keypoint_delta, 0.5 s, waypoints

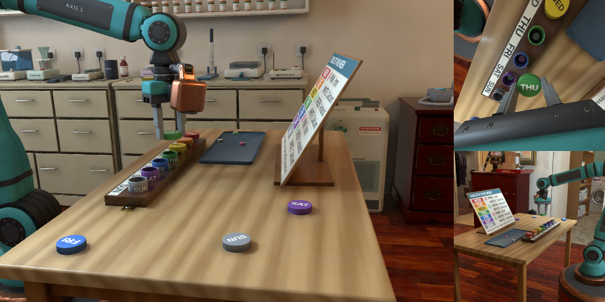R -136 212 960, 0 100 -1, 81 1 59, 45. Camera 1091, -1 26 96, 100 3 0

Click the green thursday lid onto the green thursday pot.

R479523589510501508493500498
